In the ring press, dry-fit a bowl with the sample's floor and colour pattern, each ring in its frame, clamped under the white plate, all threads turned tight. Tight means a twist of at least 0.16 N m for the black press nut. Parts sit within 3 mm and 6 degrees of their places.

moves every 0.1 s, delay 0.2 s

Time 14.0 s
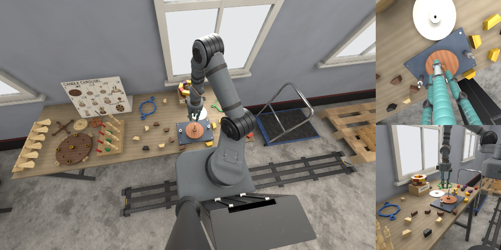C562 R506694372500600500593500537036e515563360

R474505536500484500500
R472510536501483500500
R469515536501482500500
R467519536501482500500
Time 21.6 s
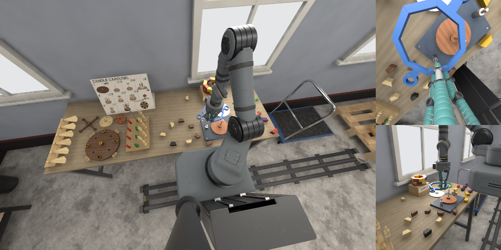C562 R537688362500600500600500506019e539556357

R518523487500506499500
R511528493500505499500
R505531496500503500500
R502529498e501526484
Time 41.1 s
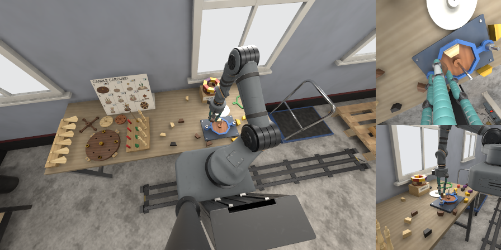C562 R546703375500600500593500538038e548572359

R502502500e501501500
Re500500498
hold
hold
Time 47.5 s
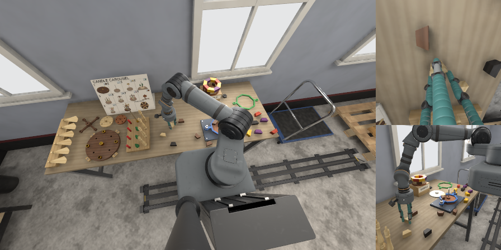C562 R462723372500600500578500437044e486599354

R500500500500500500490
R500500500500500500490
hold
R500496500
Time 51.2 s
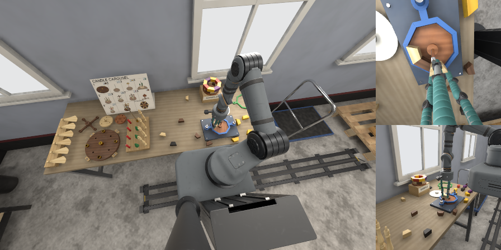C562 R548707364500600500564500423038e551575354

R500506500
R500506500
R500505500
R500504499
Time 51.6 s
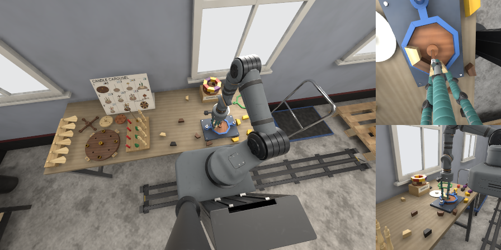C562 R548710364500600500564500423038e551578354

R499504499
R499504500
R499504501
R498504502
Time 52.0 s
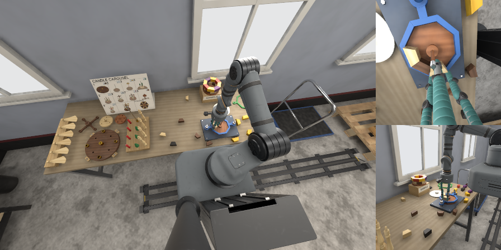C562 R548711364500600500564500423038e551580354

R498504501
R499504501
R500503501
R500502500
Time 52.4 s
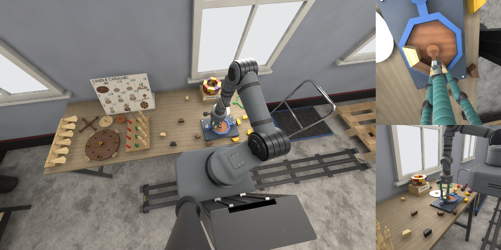C562 R547713365500600500564500423038e550581355

hold
hold
R500500501
hold
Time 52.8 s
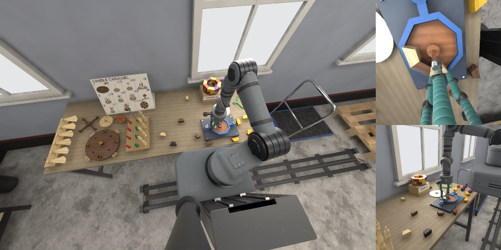C562 R547714365500600500564500423038e550582355

hold
hold
R500500500500500500510
R500500500500500500509
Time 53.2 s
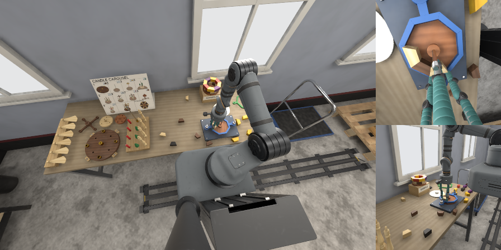C562 R547714365500600500564500423038e550582355

hold
hold
R500498500
R500490499
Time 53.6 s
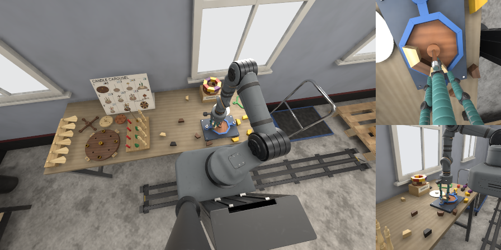C562 R547714365500600500564500423048e550582355

R498482498500501500500
R494476497500504499500
R488475494500507499503
R480481491500508500500
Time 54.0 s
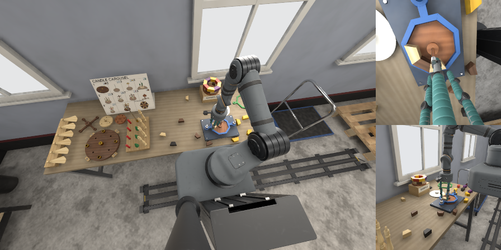C562 R546708364500600500562500422047e550578354

R475488487500509500500
R471495483500512500500
R466503483500513499500
R464511484499514500500
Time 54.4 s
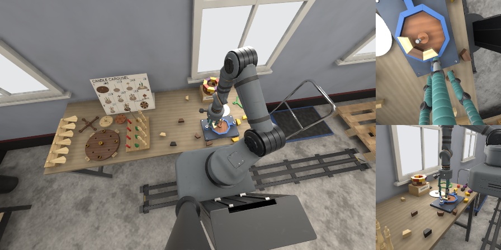C562 R537701360500600501551501414050e543569352

R465517484499514500500
R471522484500512500500
R476526488500510501500
R485524494500506501500
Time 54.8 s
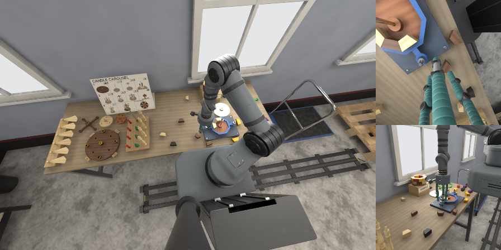C562 R522706352501600500533500405050e528573347

R493519498500503501500
R498510500
R500503500
hold
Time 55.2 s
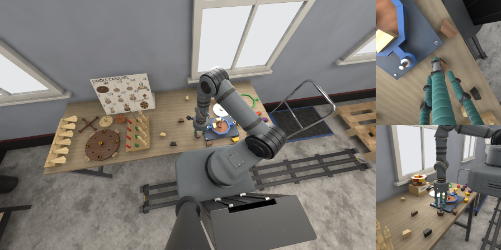C562 R516716350500600500524500403050e522583344

hold
R499507499
R498514497
R499515496
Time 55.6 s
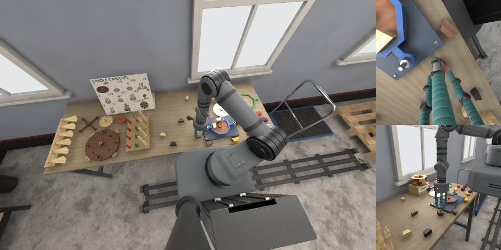C562 R516716350500600500524500403050e522584343

R499511499
hold
R500502500
R500500500
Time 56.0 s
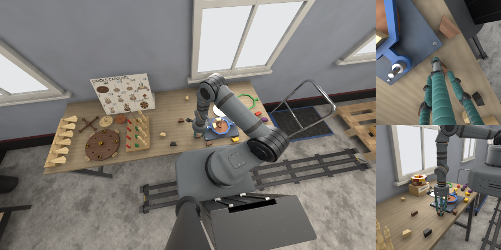C562 R516722349500600500525500403050e522590342

R500500500500499500460
R500500500500499500460
R500500500500500500460
R500500500500500500460
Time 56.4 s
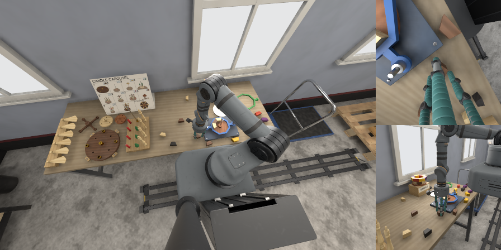C562 R515722349500600500525500403049e522590342

R500500500500500500460
hold
hold
hold
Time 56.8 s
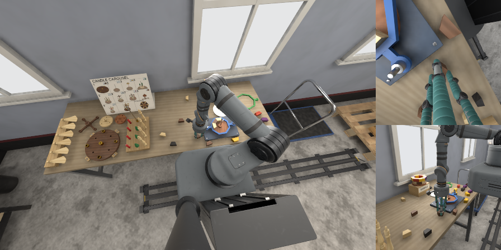C562 R516722349500600500525500403038e522590342

R500498500
R500491502
R499483504
R500475507
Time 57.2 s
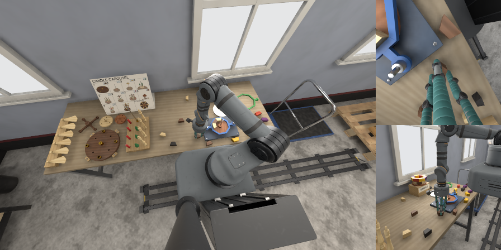C562 R516721349500600500525500403038e522590342

R502470511500499500500
R506469515500498499500
R510471517500498499500
R515473519500498499500
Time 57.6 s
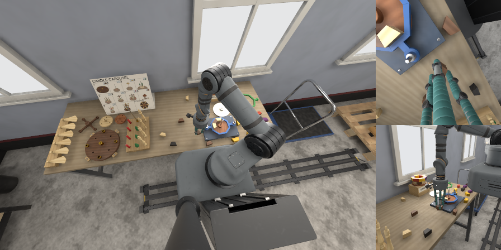C562 R516711352499600500526500403038e523580344

R521475520500497500500
R526478522500497500500
R530481522500497499500
R530486521500497499500
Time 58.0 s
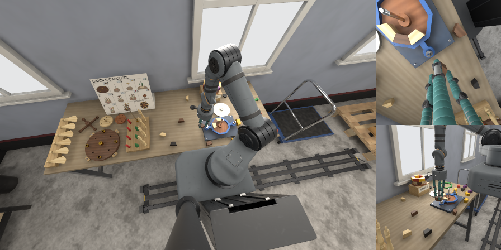C562 R522699360499600500529501404038e529567352

R529490519500497499500
R529493517500498499500
R530496516500498500500
R530500514500497500500
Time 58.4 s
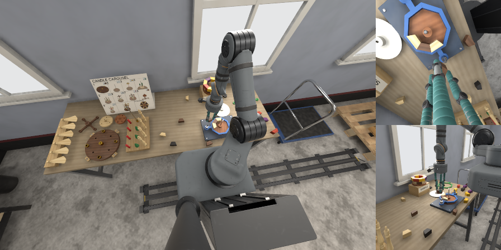C562 R537691371499600500534500406038e539560360

R534503514
R537506514501498499500
R536511512501497499500
R535515509
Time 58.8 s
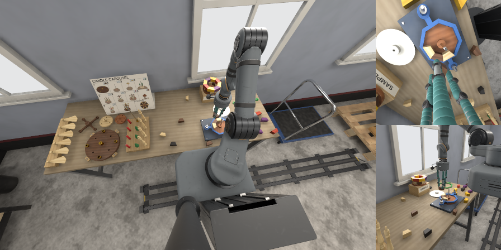C562 R550691377499600500537500407038e550560364

R530519505500499500500
R523521501500498500500
R515520497
R510518495
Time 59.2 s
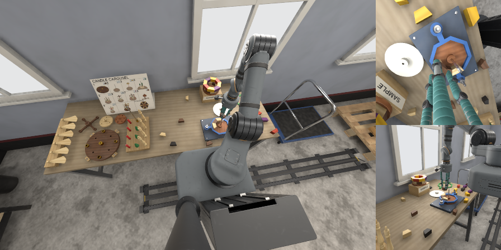C562 R566699380499600499540500408038e563567367

R505511496
R502504498
hold
hold
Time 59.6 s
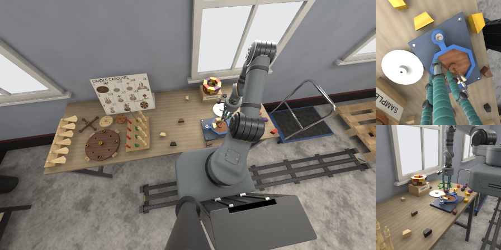C562 R570705379500600500541500409037e568573369

hold
R500501499
R500502497
R501503496
R500504498
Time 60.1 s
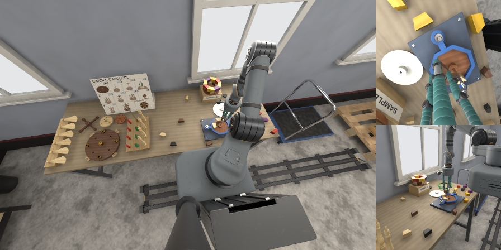C562 R570705378500600500541500409037e568573369

R500505499
R500505500
R500505500
R500505501
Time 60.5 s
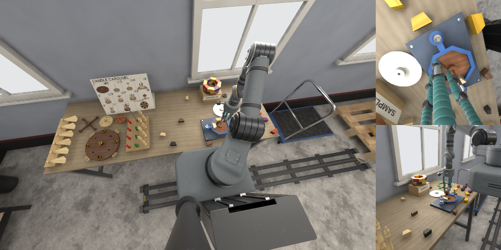C562 R570707377500600500541500409037e568575370

R500506501
R500506500
R500504500
R500503500
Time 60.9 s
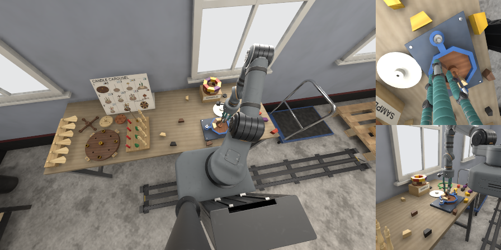C562 R570710378500600500541500409037e569577371

R500504500
R500505501
R500504502
R500504503
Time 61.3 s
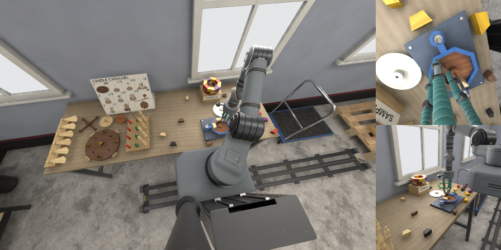C562 R570712378500600500541500409037e569579371

R500504502
R500504501
hold
hold
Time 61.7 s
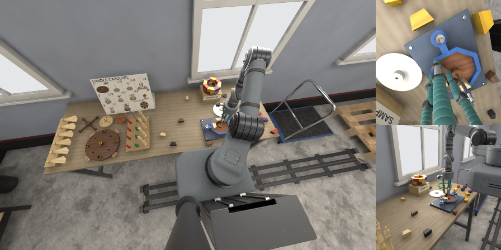C562 R570713379500600500541500409037e569581372

R500500500501500500510
R500500500501500500509
R500500500500500500500
hold
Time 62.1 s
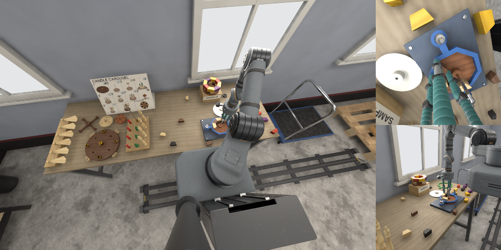C562 R570714379500600500541500409038e569581372

hold
R500494500
R500485500
R498479501
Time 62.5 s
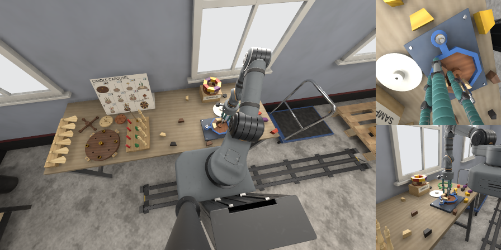C562 R570713378500600500541500409047e569581372

R496479503500499500503
R489483509500497500500
R480486516499494500500
R471489525499490500500
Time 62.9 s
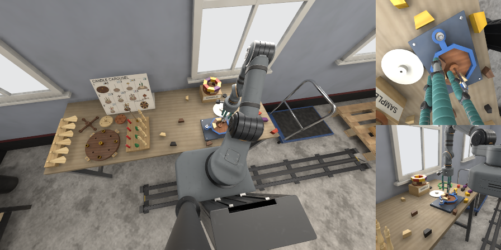C562 R569705380500600501542500409050e567574370

R462492532500486500500
R456495536501482500500
R454497538502478501500e467508505
R453499539504476501500
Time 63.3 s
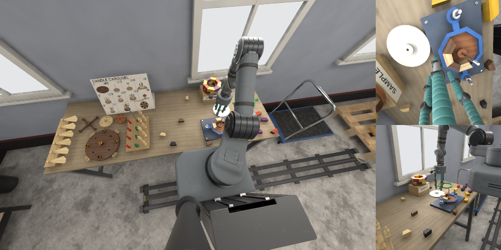C562 R555700391500600500557500418050e555571371

R454501539507476500500
R452503541509475500500
R451505541509474500500
R452507540508475499500
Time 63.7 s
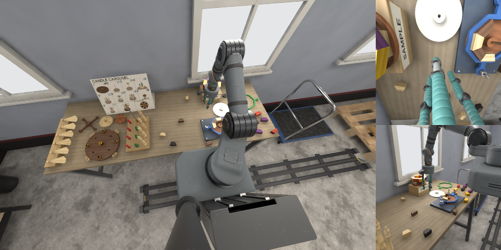C562 R534700409500600507583504444050e540575374

R454509540508477498500
R456511538509480498500
R460513535508483498500
R466515530506486498500
